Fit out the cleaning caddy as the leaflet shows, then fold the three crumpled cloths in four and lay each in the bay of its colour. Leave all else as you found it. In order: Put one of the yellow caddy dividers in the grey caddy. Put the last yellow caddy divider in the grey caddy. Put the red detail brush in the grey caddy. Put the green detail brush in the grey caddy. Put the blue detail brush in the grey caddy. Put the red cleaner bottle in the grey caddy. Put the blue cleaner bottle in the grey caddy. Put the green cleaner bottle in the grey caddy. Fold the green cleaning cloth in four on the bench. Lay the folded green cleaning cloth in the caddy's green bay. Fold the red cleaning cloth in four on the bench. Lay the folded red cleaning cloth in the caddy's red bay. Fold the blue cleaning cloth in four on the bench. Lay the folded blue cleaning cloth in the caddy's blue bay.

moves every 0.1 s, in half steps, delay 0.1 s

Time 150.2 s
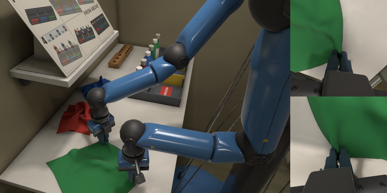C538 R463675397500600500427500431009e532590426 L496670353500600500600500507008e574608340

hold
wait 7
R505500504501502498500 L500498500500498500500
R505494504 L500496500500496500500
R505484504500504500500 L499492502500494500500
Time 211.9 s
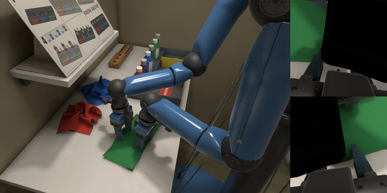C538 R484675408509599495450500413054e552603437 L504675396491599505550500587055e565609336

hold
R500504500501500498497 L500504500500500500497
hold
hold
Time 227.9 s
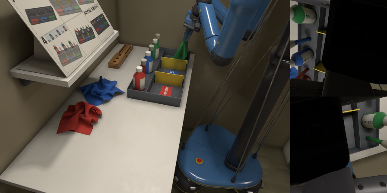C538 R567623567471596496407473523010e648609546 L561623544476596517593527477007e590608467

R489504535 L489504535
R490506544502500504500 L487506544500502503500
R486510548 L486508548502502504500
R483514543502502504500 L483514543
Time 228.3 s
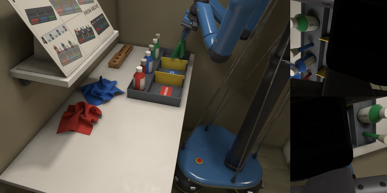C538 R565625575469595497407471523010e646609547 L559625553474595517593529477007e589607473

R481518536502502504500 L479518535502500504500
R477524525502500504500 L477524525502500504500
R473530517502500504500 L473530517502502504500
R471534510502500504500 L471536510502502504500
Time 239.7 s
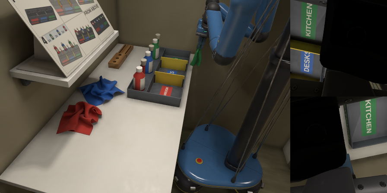C538 R592638574488599493404490525009e662608538 L587638552492599513596511476006e593608470

R465512510 L465512510
R460510511 L461510509
R457508511 L457508511
R457506511 L454508511
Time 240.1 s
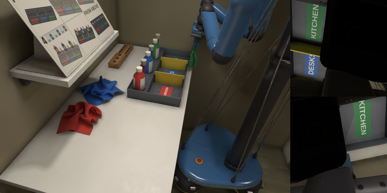C538 R585640576488599493404490525009e657609542 L579640554492599513596511476006e591608471

R454508511 L454506511
R454508511 L457508511
R457510511 L457510511
R460512511 L458512510500500497500
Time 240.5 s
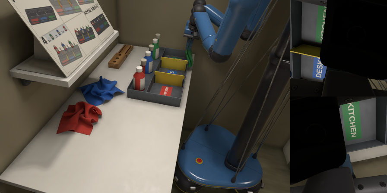C538 R575642579488599493404490525009e649609547 L569642557492599513596511476006e589607474

R461516509500500500500 L461516509
R462518508 L461520509
R464520509498500499500 L464520509
R467522509500500497500 L467520509498500499500
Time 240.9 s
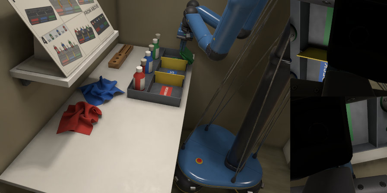C538 R566646581488599492404490524009e642608550 L560646559494599513597509476006e586606477

R467522509 L468522507500500497500
R468522507500500497500 L468524507500500497500
R469524506 L471524507500500497500
R474524507500500497500 L474524507500500497500
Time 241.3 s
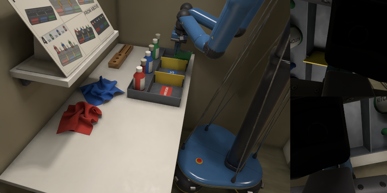C538 R559651583491599492403493525009e635607553 L553651561495599512597507476006e583605480

R476524506 L475524505500500497500
R481524505500500497500 L481524505500500497500
R485524503 L485524503500500497500
R490520502498500499500 L489520501
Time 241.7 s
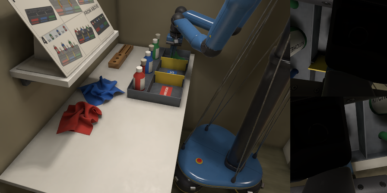C538 R553657584493599491403495525009e630605555 L548657562498599512597505475006e581604482

R493516502 L493516502500500497500
R496512502 L499512502
R499508502501500498500 L500508500
hold
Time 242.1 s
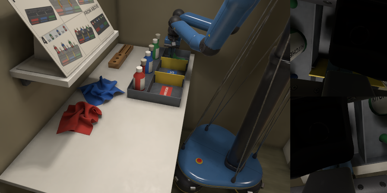C538 R552661585494599490403496525009e628605556 L546661563500599511597503475006e580603484

hold
L500500500
hold
R500500500
R498502499 L498502499
R497504500500500503500 L497504500500500503500
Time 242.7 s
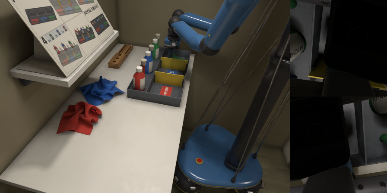C538 R552661585494599491403497525009e627605556 L546661563500599511597503475006e580603484

R494506501501500506500 L494506501501500506500
R494508501501500506500 L494510501501500506500
R493512502502500507500 L493512502502500507500
R492514504504500508500 L490512502502500507500
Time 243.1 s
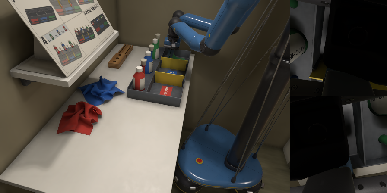C538 R550663585491599491403494525009e628605556 L545663563496599512597506476006e580604483

R490514502502500510500 L490512502502500507500
R492512501501500508500 L493512502502500507500
R493510502501500506500 L494512501502500507500
R496510502502500504500 L494510501502500507500
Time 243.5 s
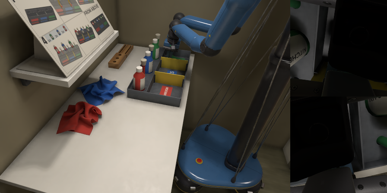C538 R548666586485599493404487524009e629605556 L543666563491599513596512476006e580604483

R497506500502500504500 L496506502
R498504499
L499500502502500501500
hold
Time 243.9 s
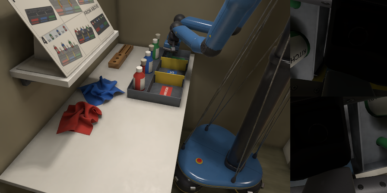C538 R548667586483598494404485524009e630606555 L542667564488598514596515476006e581604482

hold
hold
R500498500500500500510 L501500498500500500505
R500498500502500501509 L501500498500500500512
L500498500
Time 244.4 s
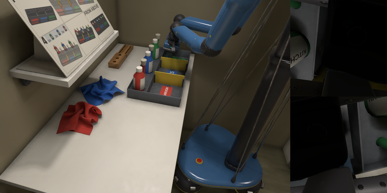C538 R548667586483598494404485524009e630605555 L542668564488598514596515476006e581604482

R500500500499500502512 L498498499499500502518
hold
R500500500500500500509 L500500500502500501510
R500498500502500501500 L499498502502500501500
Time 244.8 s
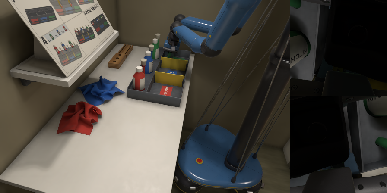C538 R547667586482598494404484524028e630606555 L542667564487598514596516476028e581604482

R499496502 L500496500500500503500
R497494500502500504500 L497494500501500506500
R497490500502500507500 L497490500502500507500
R497484500501500508500 L497484500502500507500
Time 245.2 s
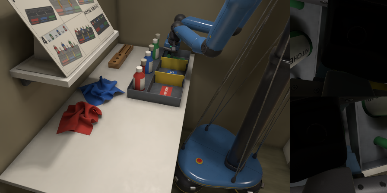C538 R547666586480598495405481524028e631606555 L541666564484598515595519476028e581604482

R496478502502500510503 L497480500501500508503
R498474499502500507500 L497474500501500508500
R503468497501500506507 L501466498503500505507
R508462496 L508460494
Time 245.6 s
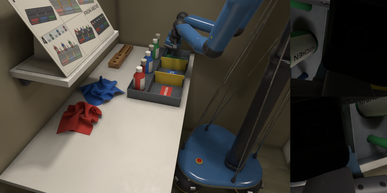C538 R546661586474596496406475524028e634607554 L541661564479596516594525476035e583605480

R514458493500498500512 L515458492500498500505
R519452490500498497500 L520454488497498497500
R523450491499498494500 L526450485498498496500
R523454491499496494500 L527454483499496494500
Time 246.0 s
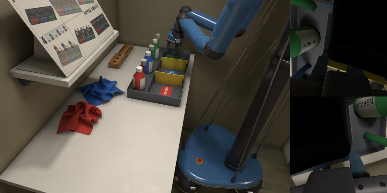C538 R550651584474596496406476523040e636607553 L544651562479596516594524477040e584606478

R523462491498496496500 L524462484498496496500
R516472493498498496500 L516472487498498496500
R511482496 L510482491
L505492497
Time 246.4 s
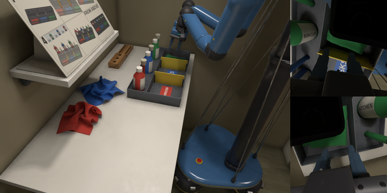C538 R554644583477597495405479521040e637607552 L549644558482597515595521479040e585606476

R501498498
hold
hold
R501496498500502500500 L499496492497500500500
R503494497500508500500 L496492483497502500500
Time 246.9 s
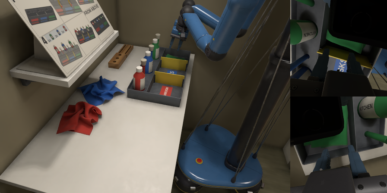C538 R555643583477597495405479521040e637607552 L549643558482597515596521479040e585606476

R505490491500516500500 L493488471496504502500
R506484487501522498497 L492486460495504503500
R508480484503528500500 L488482449493506505500
R510478482502530501500 L486478442491508505500
